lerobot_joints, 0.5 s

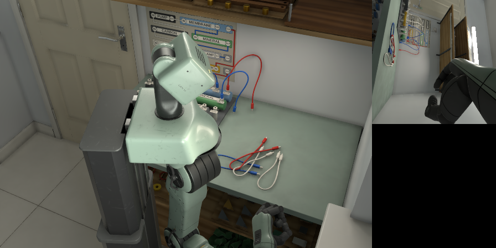R joints 46 -16 133 109 -111 -116, 354 64 187, 75 62 -23, -46 74 49, 10, tips 22 35 129, 23 77 130, 8 52 90, -13 48 80. Torso joints 582. Base. Camera 157 -735 1249, -9 76 -65, 100 8 -4
{"j1.pos": 46.0, "j2.pos": -16.4, "j3.pos": 133.2, "j4.pos": 109.1, "j5.pos": -110.9, "j6.pos": -115.8, "grip.pos": 9, "thumb_x.pos": 22.4, "thumb_y.pos": 35.4, "thumb_z.pos": 129.0, "index_x.pos": 23.4, "index_y.pos": 76.9, "index_z.pos": 130.4, "middle_x.pos": 7.6, "middle_y.pos": 52.2, "middle_z.pos": 89.7, "ring_x.pos": -13.4, "ring_y.pos": 48.2, "ring_z.pos": 79.6, "t1.pos": 582.4, "forward.pos": 0.0, "left.pos": 0.0, "turn_left.pos": 0.0}

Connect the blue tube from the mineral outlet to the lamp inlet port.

{"j1.pos": 45.9, "j2.pos": -16.6, "j3.pos": 133.3, "j4.pos": 109.1, "j5.pos": -110.8, "j6.pos": -115.9, "grip.pos": 9, "thumb_x.pos": 22.3, "thumb_y.pos": 35.4, "thumb_z.pos": 128.5, "index_x.pos": 23.0, "index_y.pos": 77.0, "index_z.pos": 130.4, "middle_x.pos": 7.5, "middle_y.pos": 53.0, "middle_z.pos": 89.4, "ring_x.pos": -13.5, "ring_y.pos": 47.8, "ring_z.pos": 79.7, "t1.pos": 582.4, "forward.pos": 10.0, "left.pos": 1.3, "turn_left.pos": 14.6}
